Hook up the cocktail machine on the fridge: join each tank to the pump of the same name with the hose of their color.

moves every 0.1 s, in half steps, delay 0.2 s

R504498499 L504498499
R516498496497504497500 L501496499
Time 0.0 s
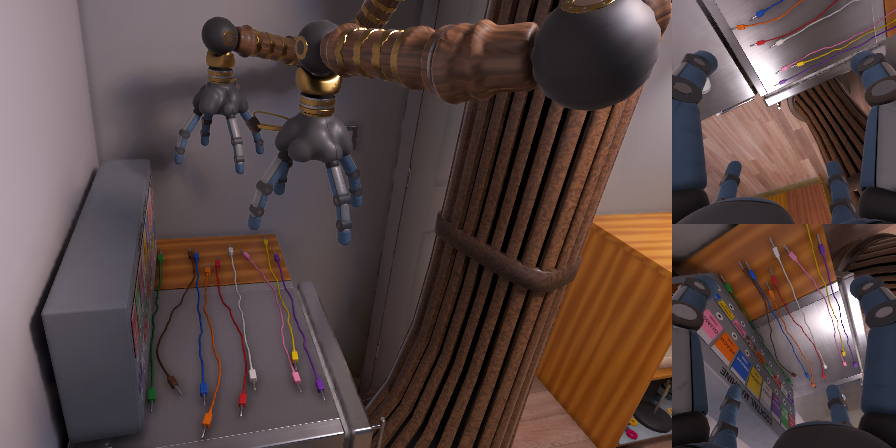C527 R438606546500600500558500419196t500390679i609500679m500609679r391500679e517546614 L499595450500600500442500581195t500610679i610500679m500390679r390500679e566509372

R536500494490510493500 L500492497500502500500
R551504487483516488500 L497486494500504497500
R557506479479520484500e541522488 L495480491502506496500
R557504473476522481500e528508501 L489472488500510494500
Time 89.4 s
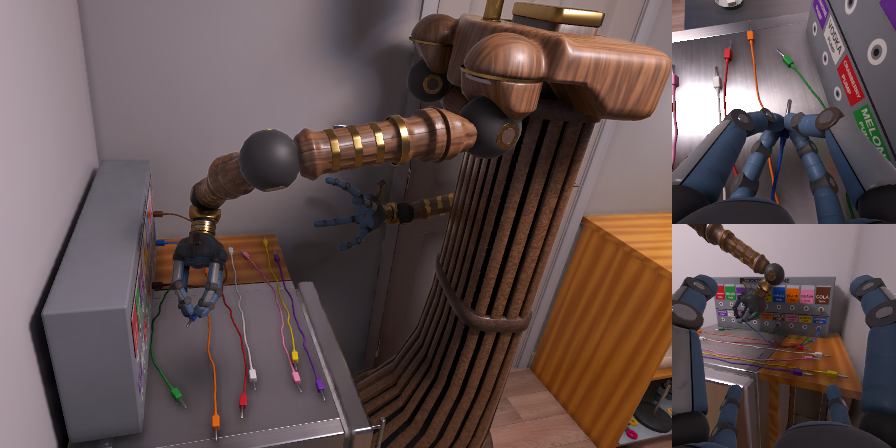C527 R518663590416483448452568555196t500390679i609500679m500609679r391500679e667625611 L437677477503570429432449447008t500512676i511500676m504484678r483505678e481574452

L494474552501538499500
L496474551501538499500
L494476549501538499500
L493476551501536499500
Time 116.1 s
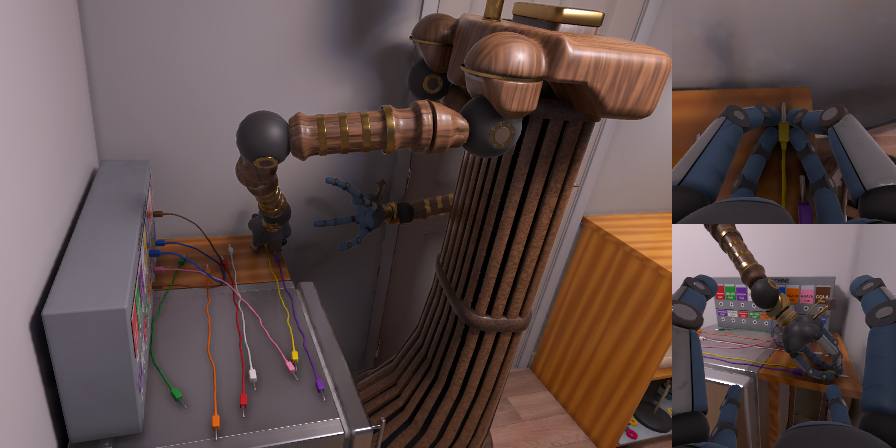C527 R518663590416483448452568555196t500390679i609500679m500609679r391500679e667625611 L462696598482569570557449565019t500518679i519500679m502480680r480502680e475572476

Lt500495496i491500494m498510494r510498494
L501492499i494500496
L502482496m497508496r508497496
L504472493t500501501i501501501m497504499r504497499
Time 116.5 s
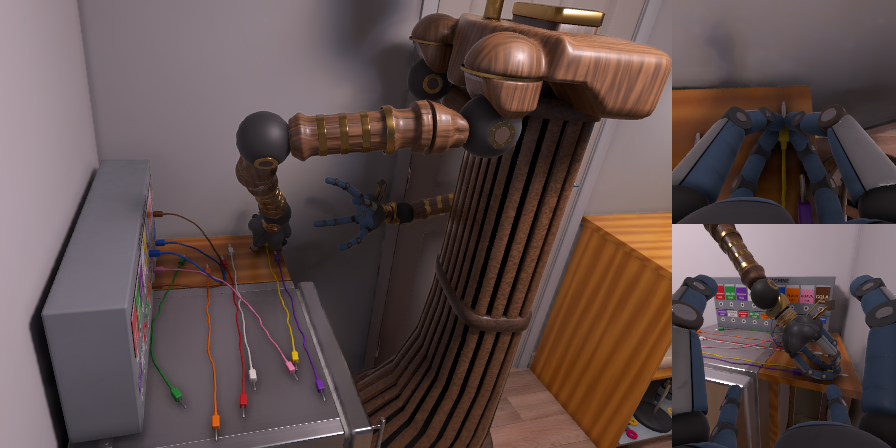C527 R518663590416483448452568555196t500390679i609500679m500609679r391500679e667625611 L463696598482569570557449565011t500513676i511500674m503482677r482503677e475572476

L504464490t500504502i504501502m497500500r501497500e499470490
L503458489e499462487
L503456489t500499499i499500499m497505497r505497497e499458490
L504464493t500496498i495500498m497509496r508497496e499464493
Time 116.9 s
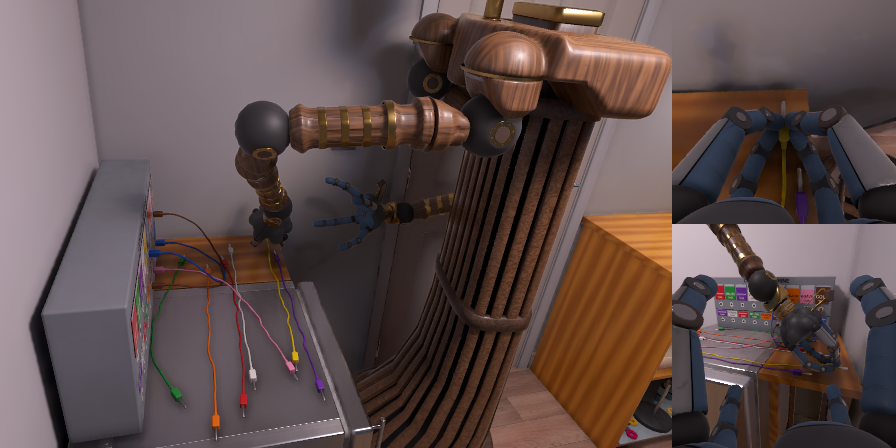C527 R518663590416483448452568555196t500390679i609500679m500609679r391500679e667625611 L463689597482569570557449565015t500515677i513500675m503481677r482503677e474567475

L502476496r508497496e502480496
L503488497e500490497
Le500496500
Lt500503502i504500502m497500500r500496500e500502500
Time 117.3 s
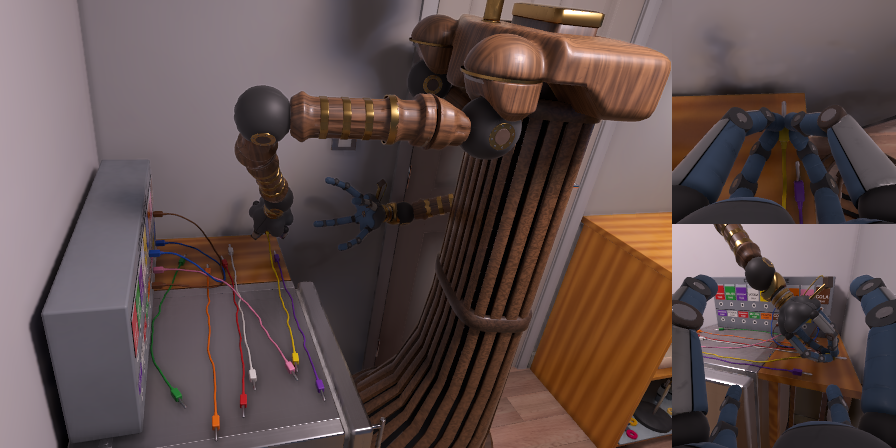C527 R518663590416483448452568555196t500390679i609500679m500609679r391500679e667625611 L463682595482569570557449565011t500513676i511500675m503482677r483504677e474560473

Le500500497
Lt500502501i502500501m497502499r503496499
Lt500497498i496500497m497508496r508497496
Li494500496m497509495r509498495
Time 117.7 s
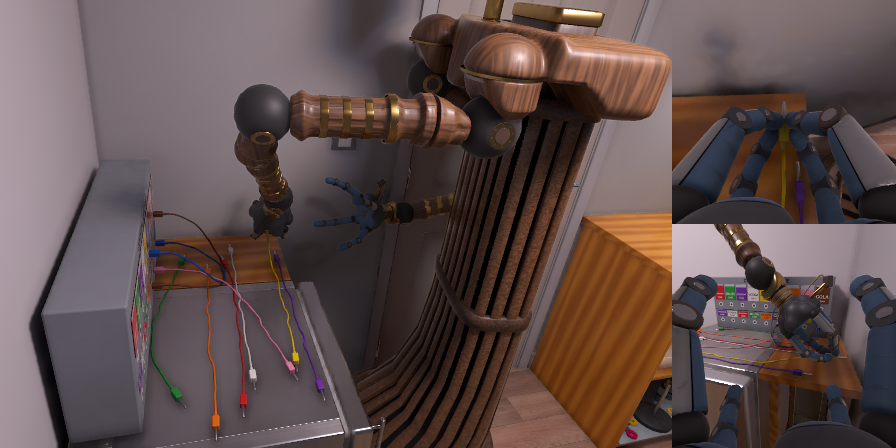C527 R518663590416483448452568555196t500390679i609500679m500609679r391500679e667625611 L463683595482569570557449565015t500515677i513500676m503481678r481503678e474559473

Lt500497498i495500497
Li497500499
hold
L500492500499496501500t500504502i504501502m497500500r500496500
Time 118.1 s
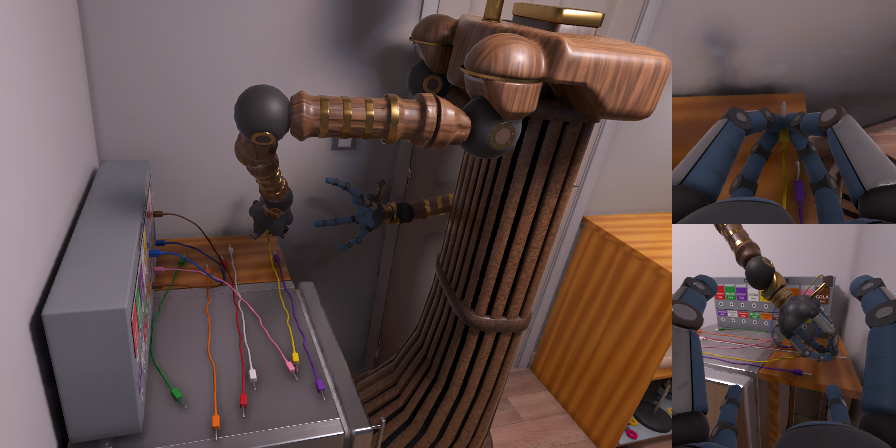C527 R518663590416483448452568555196t500390679i609500679m500609679r391500679e667625611 L463683595482569570557449565011t500513676i511499674m503482677r483504677e474559473

L497482497499490501500e500486500
L493472487500484500500t500501501i502501501m497503499r503496499e502478490
L484464477500476500500t500496498i496500498m497508496r508497496e502464493
L475460468500470500500m497509496r509498496e503460494
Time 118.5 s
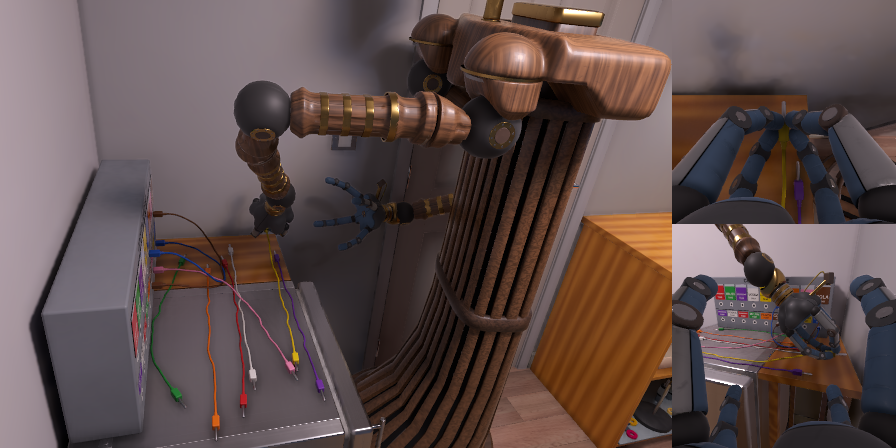C527 R518663590416483448452568555196t500390679i609500679m500609679r391500679e667625611 L463680594478569569553449568016t500516677i514500676m503480677r481502677e474558474

L468462461499464499500i496500498e504464490
L464468457497462500500
L463470455499464501500
L462478457500464500500t500504502i504500502m497500500r500496500
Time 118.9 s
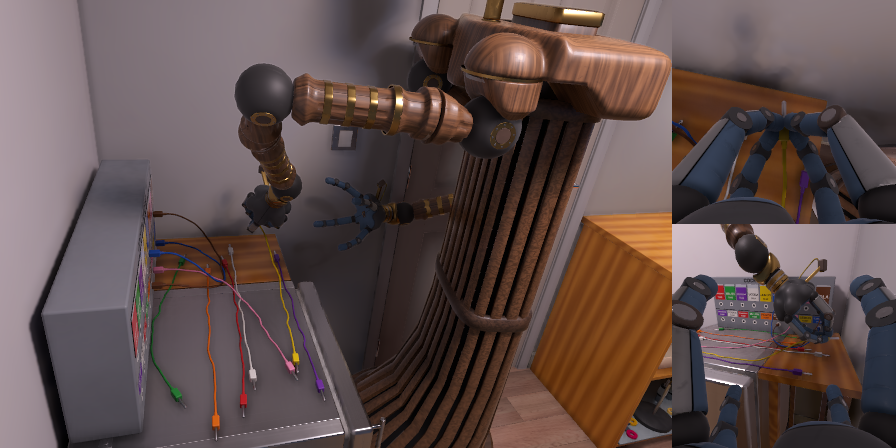C527 R518663590416483448452568555196t500390679i609500679m500609679r391500679e667625611 L456672587463570561535449579011t500513676i511500675m503483677r483504677e475550471

L456482456499462499500
L456484456497464500500t500501501i501500501m497503499r503496499e502498487
L456486459499464501500t500496498i495500497m497508495r508497495e502518476
L454492458500462500500m497509495r509497495e502520484
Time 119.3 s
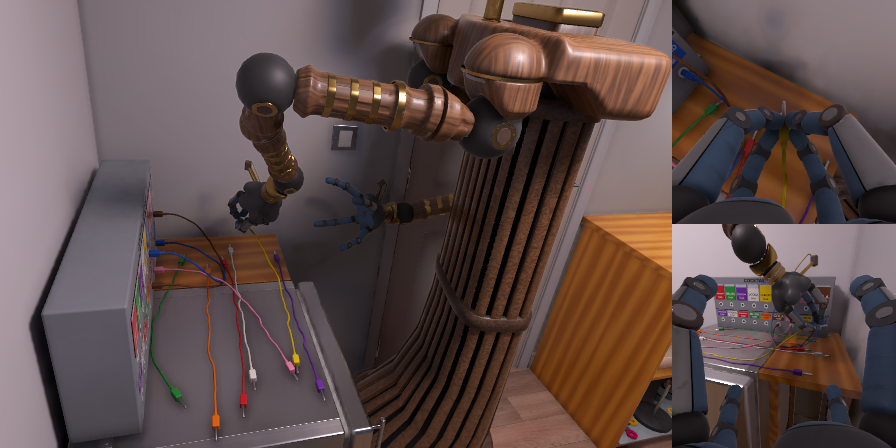C527 R518663590416483448452568555196t500390679i609500679m500609679r391500679e667625611 L445667577448571548511450586016t500516677i514500676m503481678r481503678e476545469

L453496459500462500500r508497496e499510501
L449498460497464500500e497508511
L449500463497464500500e497512511
L450506465500462500500e495516518
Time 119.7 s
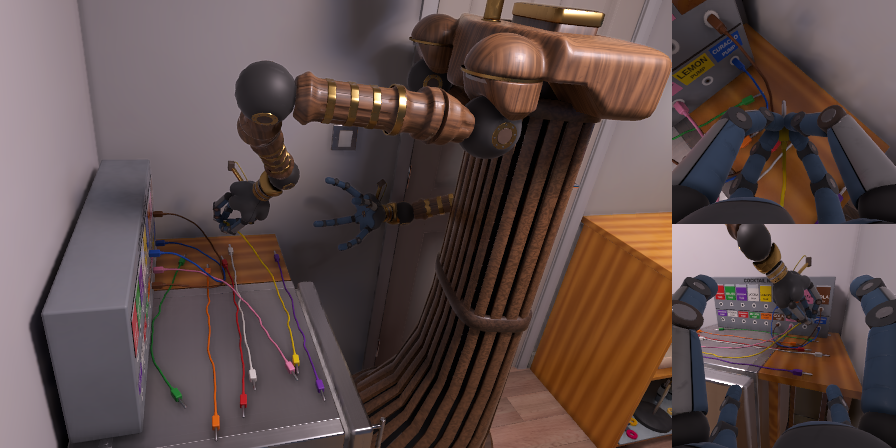C527 R518663590416483448452568555196t500390679i609500679m500609679r391500679e667625611 L434666567437571531486450586011t500513676i512500675m503482677r483504677e476548466

L449508466500462500500e494516522
L446512469499464499500e494524525
L447518470499464499500e494530528
L451524475500464500500
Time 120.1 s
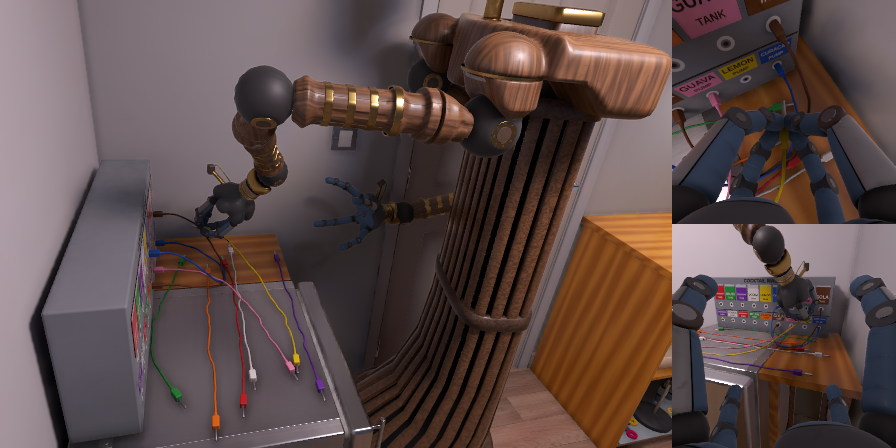C527 R518663590416483448452568555196t500390679i609500679m500609679r391500679e667625611 L421668558432572512462451578011t500513676i512500675m503482677r483504677e475550469

L452532479500464500500
L459540481500466500500
L469540488499468501500
L480536494499474501500
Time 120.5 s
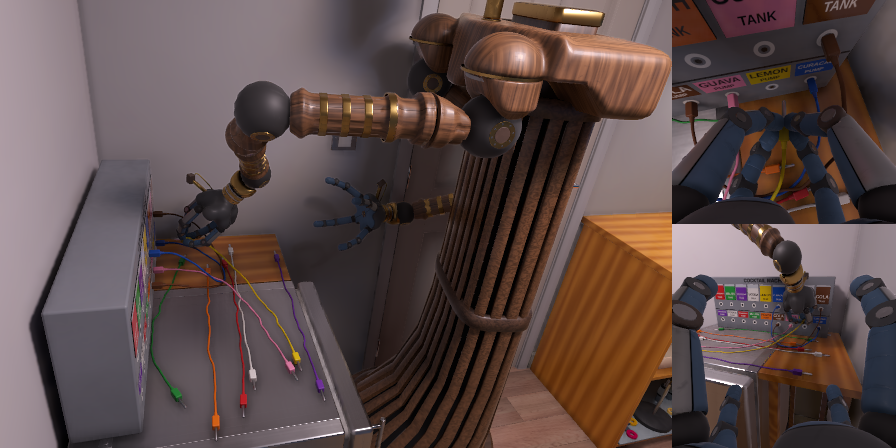C527 R518663590416483448452568555196t500390679i609500679m500609679r391500679e667625611 L410675552432573493441452565011t500513676i512500675m503482677r483504677e474558475

L493526498500482500500
L499514499
hold
hold
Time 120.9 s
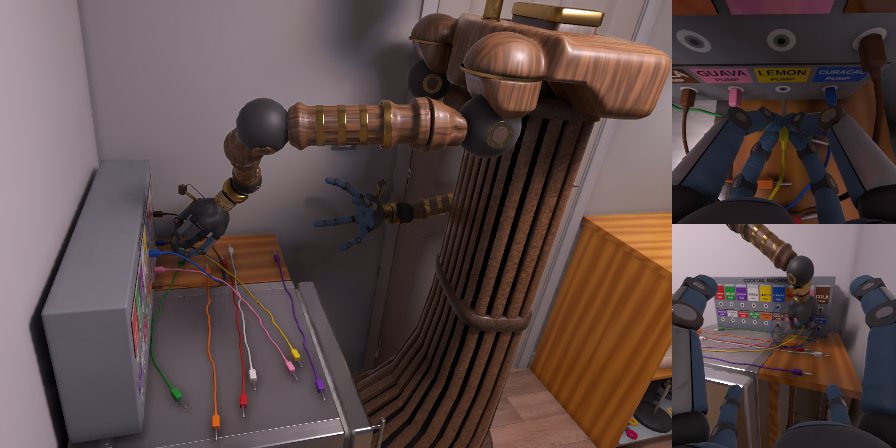C527 R518663590416483448452568555196t500390679i609500679m500609679r391500679e667625611 L406682550435573481431452554011t500513676i512500675m503482677r483504677e474568483

hold
L501498499500498500500
L499498496501498499500
L485500493504502490500
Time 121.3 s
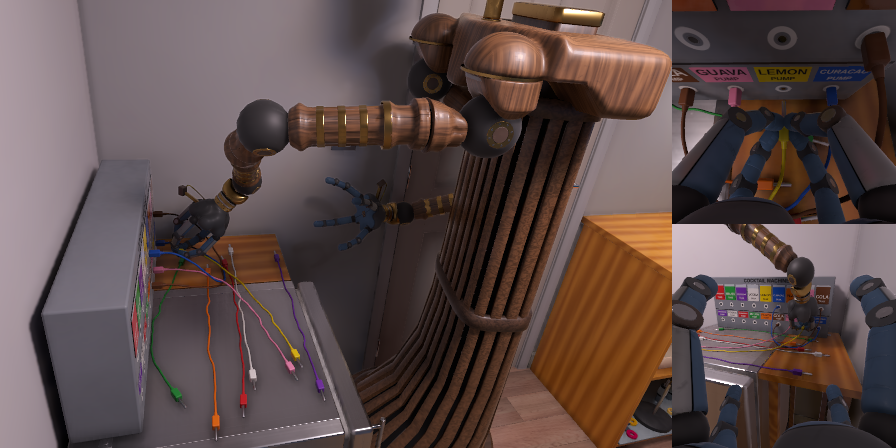C527 R518663590416483448452568555196t500390679i609500679m500609679r391500679e667625611 L406683550434573481431452554011t500513676i512500675m503482677r483504677e474569483

L472498488508502482500
L475498488506502486500
L482500492504502493500
L489504494501500499500
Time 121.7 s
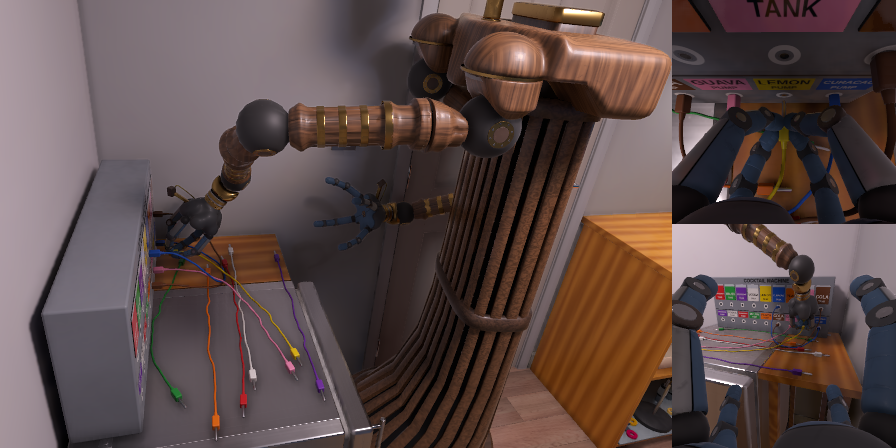C527 R518663590416483448452568555196t500390679i609500679m500609679r391500679e667625611 L402683549441579483427456552011t500513676i512500675m503482677r483504677e474568481

L493508496498500504500
L493506496497500511500
L492504497495500515500e500506517
L493500498497500514500
